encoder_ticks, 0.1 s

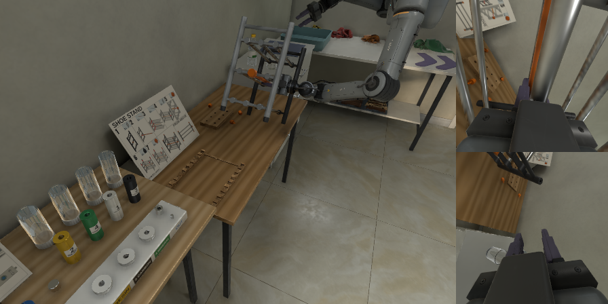R joints 2 55 -2 121 -48 -13 -28, 519 -253 468, 67 55 -50, 37 34 87, 40. L joints -3 33 -42 92 43 2 91, 537 259 295, 100 -3 0, -2 -51 86, 15. Torso joints 625. Base. Camera 150 1498 862, 34 -71 -62, -90 -43 0
2075,2673,2027,3420,1504,1905,1727,40,2017,2426,1566,3093,2532,2070,3086,15,625,0,0,2048

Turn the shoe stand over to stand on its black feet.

2076,2672,2026,3419,1504,1905,1725,40,2009,2389,1590,3053,2512,2107,3190,0,625,0,0,2048
